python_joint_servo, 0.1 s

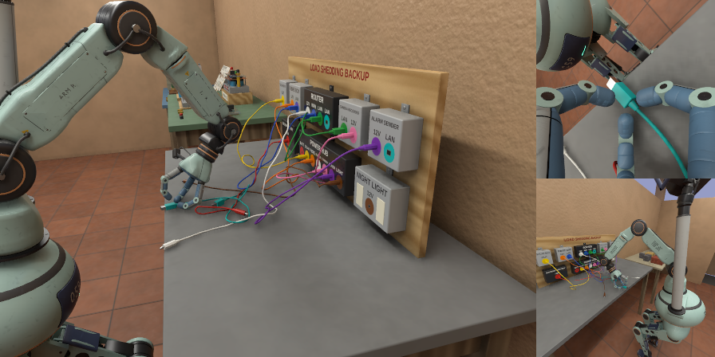R joints -25 34 100 3 77 10, 274 172 13, -64 -17 -75, 72 19 -67, 27, tips 0 -21 132, 18 11 132, -19 11 133. Torso joints 171. Base. Camera 315 -786 424, 22 91 -35, 97 -25 -4
arm.servo_j([-0.431, 0.594, 1.751, 0.052, 1.341, 0.169])
arm.gripper.move(0.027)
arm.move_thumb(0.000, -0.021, 0.132)
arm.move_index(0.018, 0.011, 0.132)
arm.move_middle(-0.019, 0.011, 0.133)
torso.move(0.171)
base.move(0.000, 0.000, 0.000)

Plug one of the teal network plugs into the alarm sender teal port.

arm.servo_j([-0.432, 0.597, 1.757, 0.053, 1.331, 0.169])
arm.move_thumb(0.000, -0.020, 0.133)
arm.move_index(0.017, 0.010, 0.132)
arm.move_middle(-0.018, 0.011, 0.133)
